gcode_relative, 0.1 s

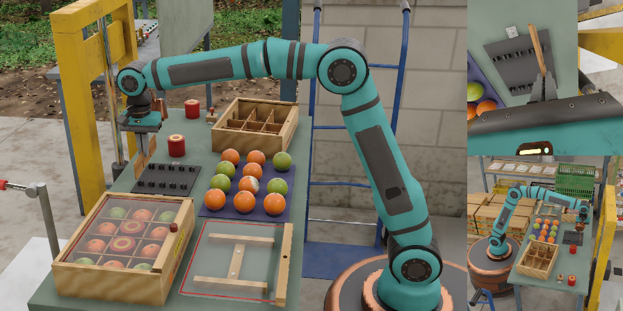R 848 49 897, 0 0 -100, 99 12 0, 3. Base. Camera 225 1265 1570, 25 -85 -46, -96 -27 -2

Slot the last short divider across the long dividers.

G91 G1 X-10.0 Y-16.7 Z15.7 A0.0 B0.0 C2.6 S0.0
